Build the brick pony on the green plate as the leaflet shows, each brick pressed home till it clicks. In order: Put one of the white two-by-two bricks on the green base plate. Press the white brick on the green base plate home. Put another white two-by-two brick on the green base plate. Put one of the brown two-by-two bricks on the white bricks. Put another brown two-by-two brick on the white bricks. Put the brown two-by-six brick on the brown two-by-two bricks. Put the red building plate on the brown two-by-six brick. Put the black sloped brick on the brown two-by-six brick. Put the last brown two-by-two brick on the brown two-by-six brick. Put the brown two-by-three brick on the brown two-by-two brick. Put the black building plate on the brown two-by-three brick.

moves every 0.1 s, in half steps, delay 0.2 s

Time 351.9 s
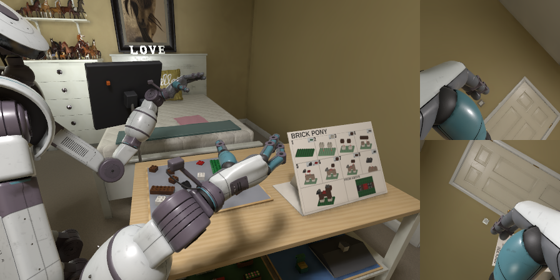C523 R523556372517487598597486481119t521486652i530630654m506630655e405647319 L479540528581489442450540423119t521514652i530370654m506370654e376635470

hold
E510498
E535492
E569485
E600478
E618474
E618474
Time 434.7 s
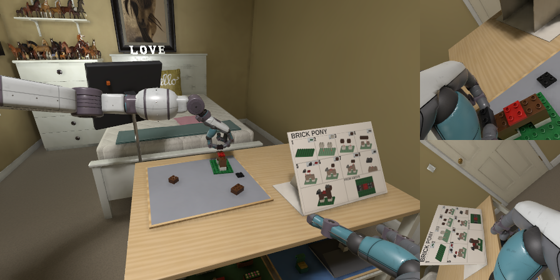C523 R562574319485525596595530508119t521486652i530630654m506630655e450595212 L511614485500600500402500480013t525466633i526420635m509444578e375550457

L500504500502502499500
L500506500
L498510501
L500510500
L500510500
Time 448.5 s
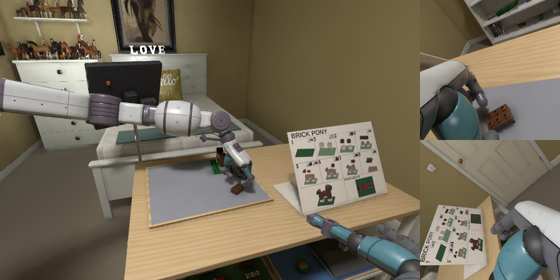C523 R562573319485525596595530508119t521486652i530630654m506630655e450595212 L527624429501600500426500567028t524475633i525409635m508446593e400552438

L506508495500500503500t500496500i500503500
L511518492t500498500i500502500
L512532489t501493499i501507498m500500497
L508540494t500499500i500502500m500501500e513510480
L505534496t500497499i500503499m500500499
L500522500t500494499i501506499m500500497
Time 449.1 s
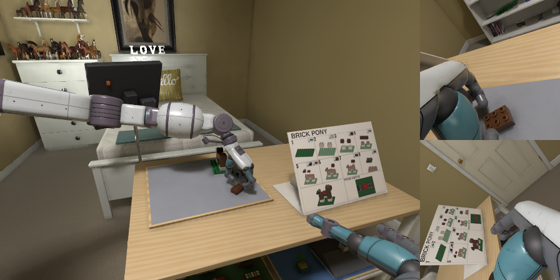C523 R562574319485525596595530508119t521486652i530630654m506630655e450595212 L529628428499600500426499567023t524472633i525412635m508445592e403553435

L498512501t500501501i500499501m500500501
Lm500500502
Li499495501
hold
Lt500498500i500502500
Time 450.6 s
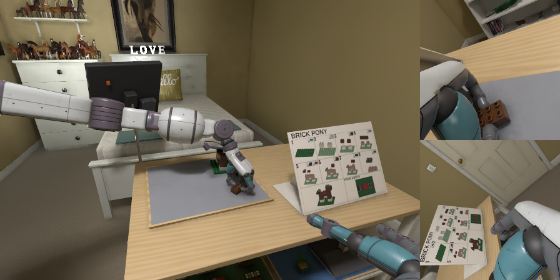C523 R562574319485525596595530508119t521486652i530630654m506630655e450595212 L529633427499600500426499567013t524466632i526419635m508446590e405555433

L489468518506486481500m500500496
L481464529509478468500m500500496
L473464540510472460500
L471458544508470457500m500500496e385504576
L471452554503464463500e399496562
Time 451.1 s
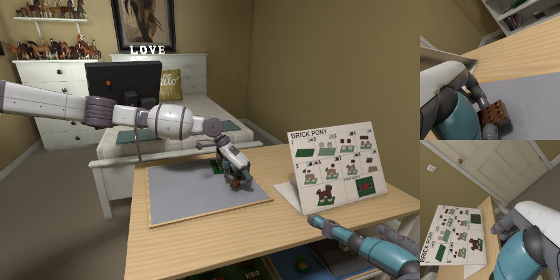C523 R562574319484525596595530508119t521486652i530630654m506630655e450595212 L527626432514599507418508557012t525465633i526419635m508446584e392556444

L471446564496456475500t501485494m500499497e415496546
L471444574489450486500
L470446577486448491500
L473454578482452503500m500499499
L478462574479456516500
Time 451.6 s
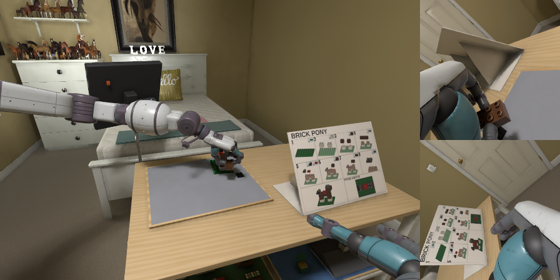C523 R562574319485525596595530508119t521486652i530630654m506630655e450595212 L520613449532593515407528523012t525465633i526419635m508445580e368556458

L487472562479464526500
L490486550479472533500
L493496538481478532500
L494506529485482526500
L498516517492488516500
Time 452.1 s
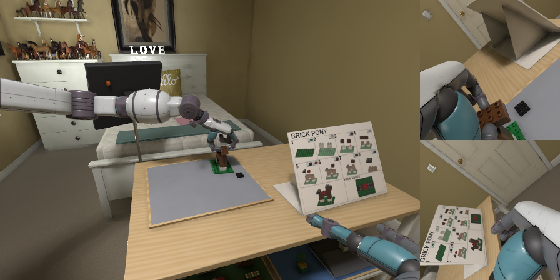C523 R562574319485525596595530508119t521486652i530630654m506630655e450595212 L515606465511599505402511487013t525465633i526419635m508444579e368553459

L499518508497492510500
hold
L500504500
L500500500
hold
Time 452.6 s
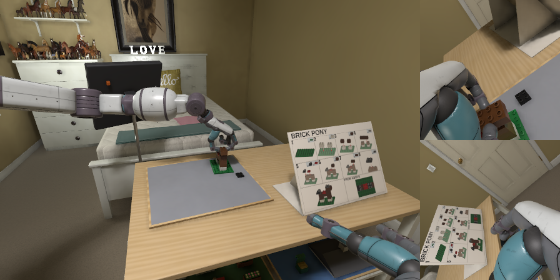C523 R562574319485525596595530508119t521486652i530630654m506630655e450595212 L514609468500600500402500478013t525465633i526419635m508444579e374550458

hold
L501502502
L503504500500498497500
L503508500
L500510500500500500500
L500510500
L500510500e501496502
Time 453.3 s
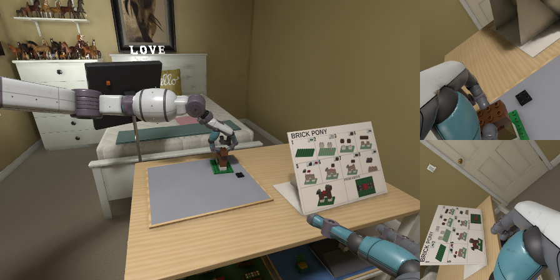C523 R562574319485525596595530508119t521486652i530630654m506630655e450595212 L514610468501600500403501478013t525465633i526419635m508444579e374551457

L500512500
L498514501
L498520501
L498524501
L500524500
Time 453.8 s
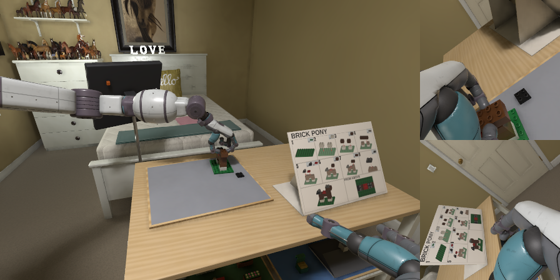C523 R562573319485525596595530508119t521486652i530630654m506630655e450595212 L514612468501600500402501478013t525465633i526419635m508444579e374551457

L498524501
hold
hold
L498518501
L498512501
L498508501
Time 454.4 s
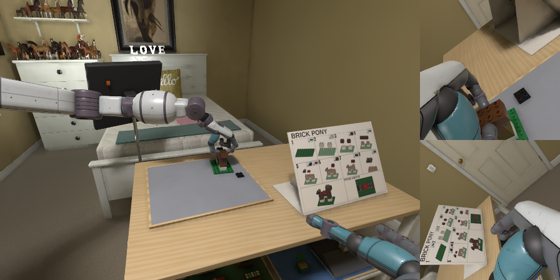C523 R562574318485525596595530508119t521486652i530630654m506630655e450595212 L514613468501600500402501478013t524465632i526419635m508444579e374552457

L498504501
hold
hold
L500502500t500492498i501509497
L500500500t500500499i500501500
Lt500501500i500499500
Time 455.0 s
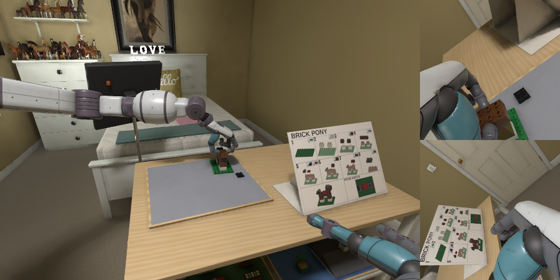C523 R562573319485525596595530508119t521486652i530630654m506630655e450595212 L514613468501600500402501478013t524465632i526419635m508444579e374552457

L498498501t500501500
L500496500t500501500i500499500
L501494502t500502500
L500488500t500506501i499495499m500500501
L500480500t500509501i499491499m500501506
L500468500t500506500m500502509
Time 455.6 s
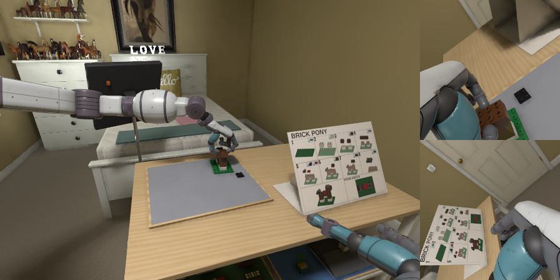C523 R562573319485525596595530508119t521486652i530630654m506630655e450595212 L514612468500600500402500478016t524468633i526417635m508444579e374551457

L504456495i500496500m500502509
L520450473502496493500m500500507
L540462450504492489500m500499505e520490493
L555516437504492492500e541510475
L561570445502492499500m500500502e557530455
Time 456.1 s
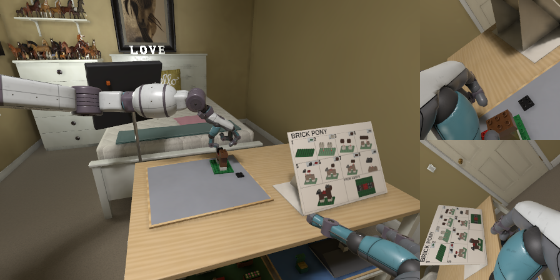C523 R562573319485525596595530508119t521486652i530630654m506630655e450595212 L515602466502600501403502477027t524475633i525408635m508447589e374548458

L553606461496492505500e562542446
L543598481496494508500e558532447
L525574494498496507500e542522459
L513552498e525516474
L504528502
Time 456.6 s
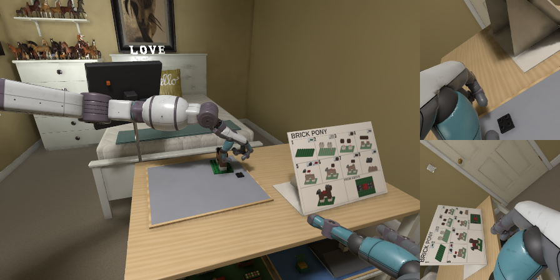C523 R562574319485525596595530508119t521486652i530630654m506630655e450595212 L529617454502600500405502470027t524475633i525408635m508446593e388554448

hold
hold
hold
hold
hold
L508508504t500498500i500501500
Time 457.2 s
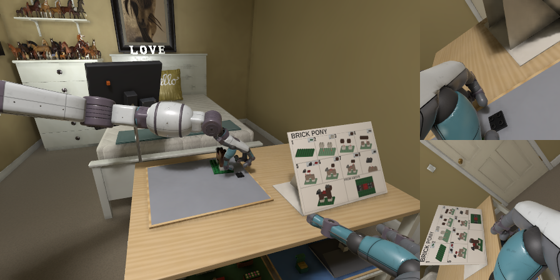C523 R562574319485525596595530508119t521486652i530630654m506630655e450595212 L531624454501600500405501469027t524475633i525408635m508446593e391556444

L515518506
L515530504t500496499i500504499m500500499
L511538504501500502500t500499500i500501500m500499500
L506538501
L501530502t500494499i500505499m500500498
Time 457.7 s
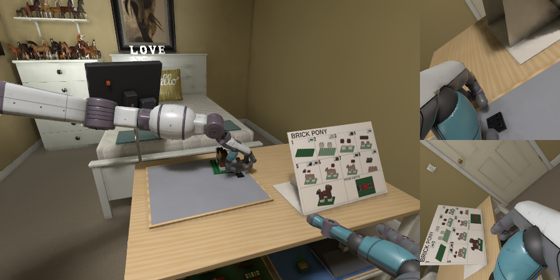C523 R562574319485525596595530508119t521486652i530630654m506630655e450595212 L533629455500600500405500469024t524472633i525411634m508446592e394557442

L498522501t500500501i500501501m500500501
L500514500t500498500i500502500m500501500
Lt500502501i500499501m500500501
hold
Li500499501
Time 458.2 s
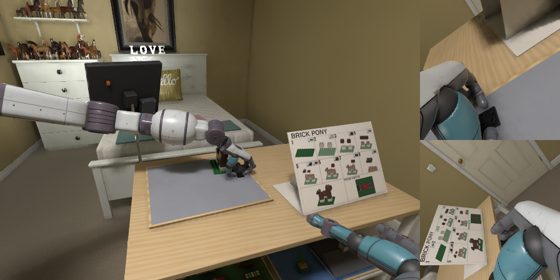C523 R562573319485525596595530508119t521486652i530630654m506630655e450595212 L533635455500600500405500469020t524470633i525413634m508446593e396560438

hold
Lt500498500i500500501
L500500500t500495500i500504501
L500496500
Lt500496500i501505501
Li501505500
Li501505500
Lt500503500i500501500
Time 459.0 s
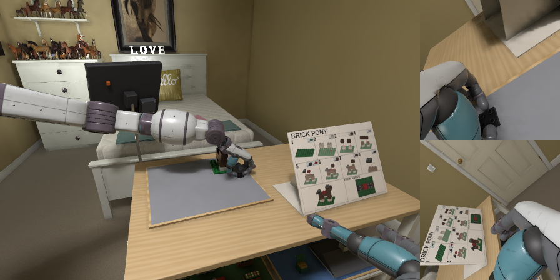C523 R562574319485525596595530508119t521486652i530630654m506630655e450595212 L533634455500600500405500470015t524467633i526417635m508446593e396560439

Lt500499498i500503498m500500499
Lm500500497
Lt500496499i500504499m500500496
L500498500m500500496
L500482500t500496499i501505498m500500497
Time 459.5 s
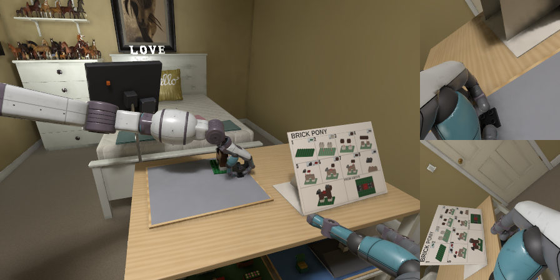C523 R562574319485525596595530508119t521486652i530630654m506630655e450595212 L533634455500600500405500470013t524467633i526420635m508445591e396559439

L498462501499500498500t500495498i501506497m500500497
L494428505501502494500t500494498i501507497m500500497e473474535
L483406508503504490500e455468551
L469390518503506490500t500493497i501508497m500500498e444464559
L455392526500506493500e439464558
